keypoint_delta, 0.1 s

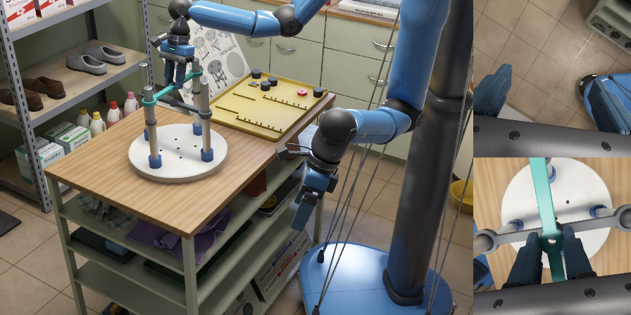R -193 787 1570, -14 97 -22, -85 0 53, 28. L 136 816 995, -30 95 -7, 17 12 98, 94. Base. Camera 1047, 0 56 83, 100 1 0

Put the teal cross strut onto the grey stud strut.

R500516500476499515523499485 L500500500 B500500500
